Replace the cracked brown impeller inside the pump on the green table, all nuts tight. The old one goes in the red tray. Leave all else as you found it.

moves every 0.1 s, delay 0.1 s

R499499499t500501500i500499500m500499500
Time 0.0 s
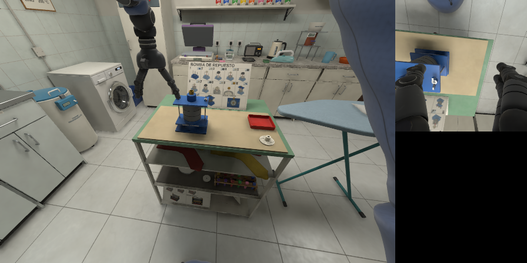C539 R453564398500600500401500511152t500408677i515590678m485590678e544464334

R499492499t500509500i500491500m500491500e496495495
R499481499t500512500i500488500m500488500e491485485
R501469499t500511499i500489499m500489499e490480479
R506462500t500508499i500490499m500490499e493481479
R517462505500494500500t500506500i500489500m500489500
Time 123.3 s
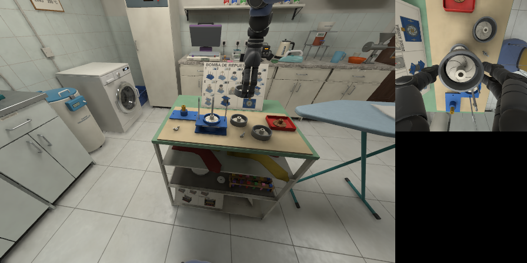C539 R551564412501600500485500401087t500443677i515553678m485553678e609462318

R454487488e481495506
R456487488e481495505
R460489489e482496505
R463490490e483497505
R464494490e484499507
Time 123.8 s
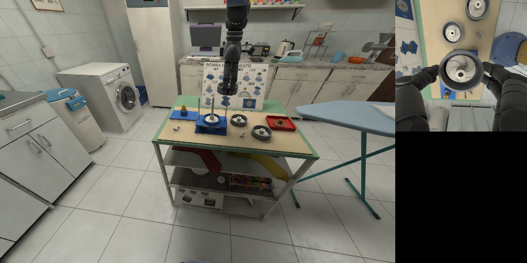C539 R529559407501600500485500401087t500443677i515553678m485553678e598459320

R465498490e485501508
R473505492e490505509
R481510495e496508509
R491510497e501508507
R497506499e503505505
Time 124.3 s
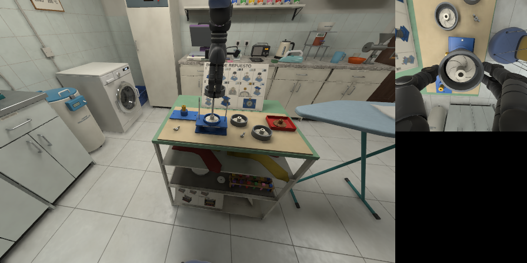C539 R517562404500600500485500401087t500443677i515553678m485553678e593460323

R499503499e503504503
hold
hold
hold
R498502499
R497507500
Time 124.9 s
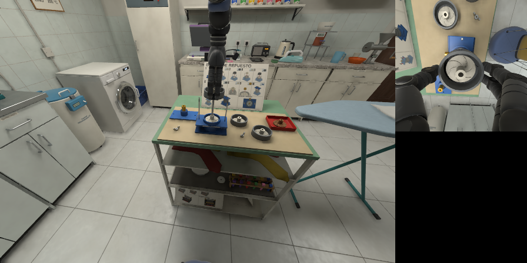C539 R517563404500600500485500401087t500443677i515553678m485553678e593461324

R498508500
R499507499
R499507498
R499510499
R499517500
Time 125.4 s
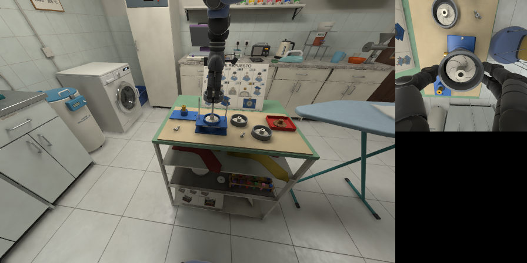C539 R517568404500600500485500401087t500443677i515553678m485553678e594463326

R500524500
R500531500e506516512
R499535500e506518513
R499534499e505518514
R499528499
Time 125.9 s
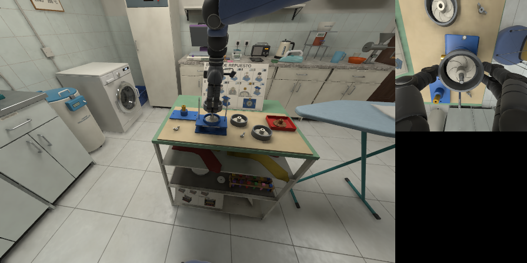C539 R517584404500600500485500401087t500443677i515553678m485553678e597471333

R499522499
R499516499
R499510499
R499506499501498500500
R499502499501493500500
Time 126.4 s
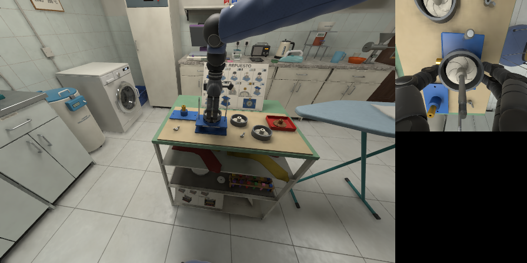C539 R517595404500600500486500401087t500443677i515553678m485553678e598476336

R499499499500489500500
R499499499500497500500
R499499499500508500500
R499499499500509500500
hold
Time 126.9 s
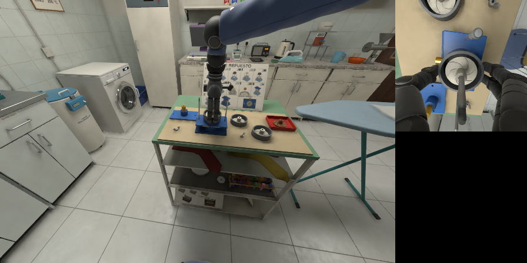C539 R517595404500600500487500401087t500443677i515553678m485553678e598477336

hold
Rt500512500i500491500m500490500
R499498499t500504500i500497500m500497500
Rt500499500i500501500m500501500
R499497499t500498500i500502500m500502500
R499491499t500497500i500503500m500503500
R499483499t500496500i500504500m500504500e497492495
R499476499t500494500i500508500m500507500e496488492
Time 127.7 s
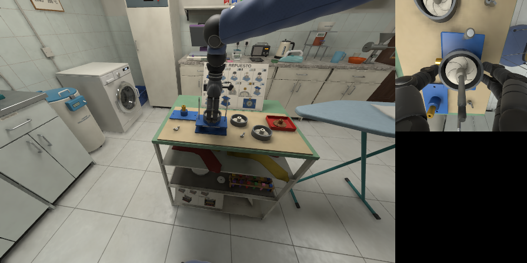C539 R517592404500600500485500401095t500439677i515557678m485557678e598474335

R499473499t500498500i500505500m500504500
R504475498t500497500i500506500m500506500
R511482496
R518492494m500503500
R524501492i500501500
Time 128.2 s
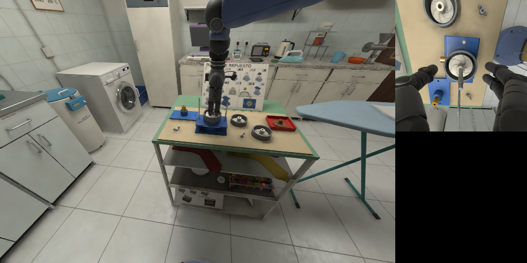C539 R520582403500600500485500401107t500435677i515564678m485564678e601470329

R534507490e528503489
R542510488e534505485
R547511485e539507483
R549512485e540510482
R550512485e539510481
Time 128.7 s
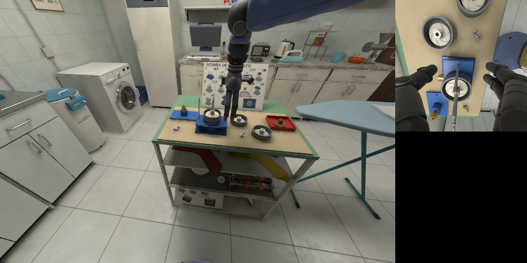C539 R541587397499600500485500401107t500434677i515564678m485564678e620472320

R549512485e537510480
R547510486
R544510487
R542511487
R538511488e525510483
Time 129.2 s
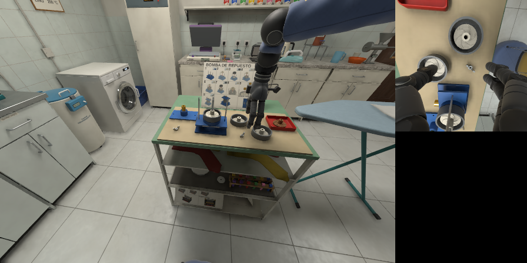C539 R566594390499600500485500401107t500434677i515564678m485564678e639478309

R531510490
R523509493
R512507496
R503506498
hold
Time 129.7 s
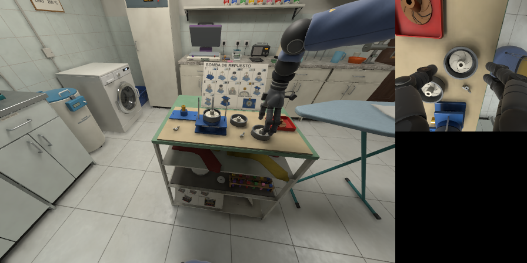C539 R579599386499600500485500401107t500434677i515564678m485564678e645481305

R498500499
hold
hold
R500503500
R500508500
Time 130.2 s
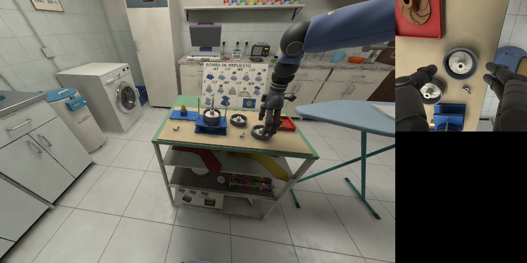C539 R579600386500600500485500401107t500434677i515564678m485564678e646482305

R500513500
R499514499
R499514499
R499513499t500505500i500496500m500496500
R499510499m500495500e505512506
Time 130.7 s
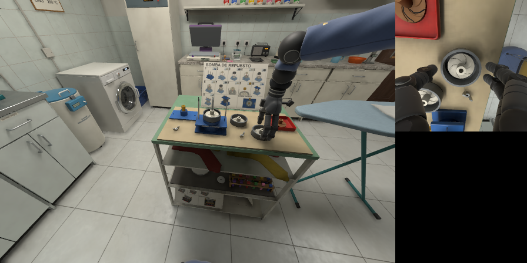C539 R579608386500600500485500401106t500435677i515564678m485564678e647486308

R499506499i500495500m500495500e504510505
R499502499t500502500i500495500m500495500e502506503
Ri500495500m500495500
Rt500502500i500495500m500495500
Rt500503500i500495500m500495500
